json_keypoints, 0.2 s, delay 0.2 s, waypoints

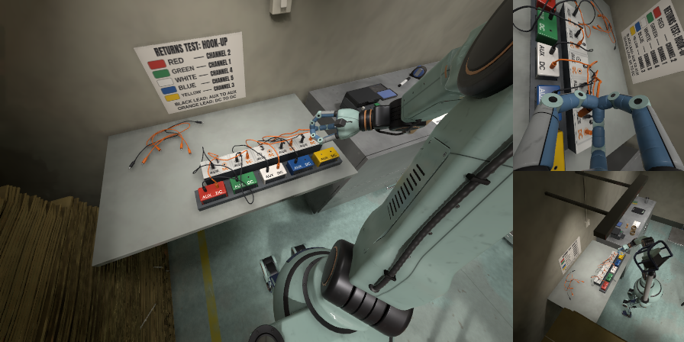R 399 -128 1077, 57 63 -53, 82 -48 30, 0, tips 0 -9 133, 3 3 134, -7 4 133. Base. Camera 38 189 1503, 51 -17 -85, -31 -95 0
{"arm": {"points": [331.5, -204.2, 1140.3, 391.1, -123.6, 1073.6, 407.5, -133.3, 1079.5], "thumb": [0.0, -8.5, 132.6], "index": [3.3, 2.8, 134.1], "middle": [-6.8, 3.8, 133.2]}, "base": [0.0, 0.0, 0.000]}

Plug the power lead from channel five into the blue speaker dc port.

{"arm": {"points": [306.2, -193.4, 1094.1, 379.7, -116.9, 1035.8, 401.4, -139.2, 1042.7], "thumb": [0.0, 6.3, 120.4], "index": [-17.9, -10.3, 111.0], "middle": [13.1, -7.3, 113.3]}}
